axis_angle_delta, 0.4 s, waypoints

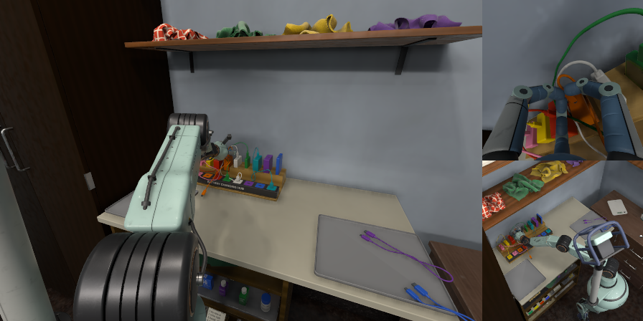R 826 291 135, 93 0 -36, -32 -43 -84, 3, tips 0 -5 133, 14 3 133, -9 3 132. Base. Camera -150 -185 551, 85 35 -40, 38 -93 0

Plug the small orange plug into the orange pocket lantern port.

position: -0.5 0.0 -0.9; rotation: 0.40 0.76 0.50 11.2; gripper: 0.0; thumb: 0.0 0.7 -0.5; index: -1.2 -0.2 -0.7; middle: 0.8 -0.3 -0.6
base: 0.0 0.0 0.0
